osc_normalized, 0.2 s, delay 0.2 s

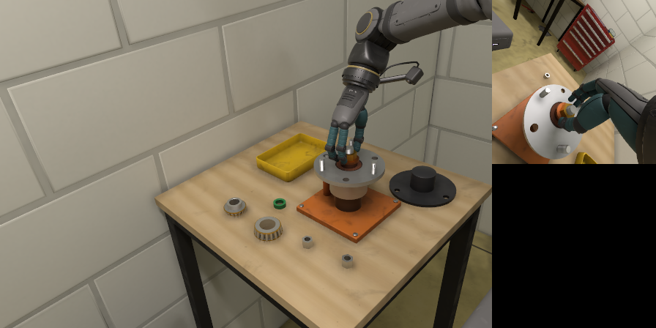R 449 41 131, 0 -1 -100, -4 100 -1, 33, tips 15 16 104, 20 63 105, 5 61 105. Base. Camera 67 561 504, 69 -52 -51, -65 -75 -12

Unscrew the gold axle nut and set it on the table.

[-0.007, -0.006, -0.002, -0.004, 0.001, -0.639, 0.15, 0.000, 0.000, 0.000, 0.000, 0.000, 0.000, 0.000, 0.000, 0.000, 0.000, 0.000, 0.000]
